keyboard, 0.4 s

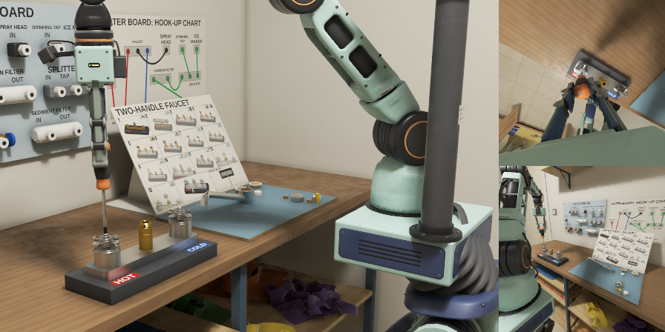R -257 212 1075, 1 100 1, -19 0 98, 31. Base. Camera 467, 0 21 98, 100 -1 0

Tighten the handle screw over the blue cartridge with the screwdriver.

> r8 x31
